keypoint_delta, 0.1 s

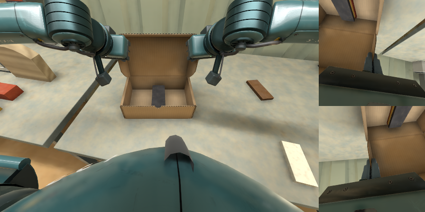R 117 224 386, -12 71 70, -99 0 -17, 2. L -125 225 385, 10 70 70, -99 0 14, 2. Base. Head 6 51. Camera 1257, 0 78 63, 100 0 0

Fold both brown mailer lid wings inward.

R537502514446502486458502477 L464500513552503488540503479 B500500500 E500500
